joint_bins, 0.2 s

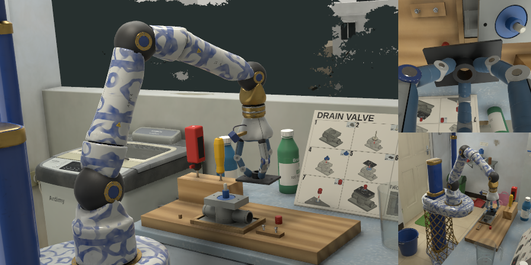R joints -4 17 -15 100 6 62 -82, 498 -58 1052, 3 1 -100, 36 93 2, 26, tips 0 -21 146, 19 10 146, -18 10 146. Torso joints 543. Base. Camera -616 -1197 1491, 62 76 -20, 76 -64 -7

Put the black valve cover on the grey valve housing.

114 106 132 149 121 127 151 21 128 128 128 128 128 128 128 128 128 128 128 128 128
